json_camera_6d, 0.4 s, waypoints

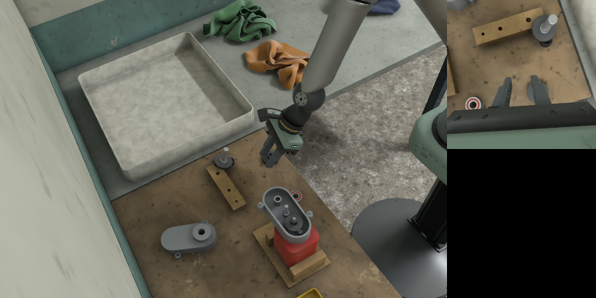R 119 23 1146, -38 67 64, -29 -74 61, 33. Camera 987, -9 -61 -79
{"arm": {"position": [0.119, 0.023, 1.146], "rotation": [-0.882, -0.045, -0.469, -0.285, -0.742, 0.607], "gripper": 0.033}}

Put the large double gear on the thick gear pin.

{"arm": {"position": [0.121, 0.026, 1.154], "rotation": [-0.882, -0.049, -0.469, -0.281, -0.744, 0.607], "gripper": 0.033}}
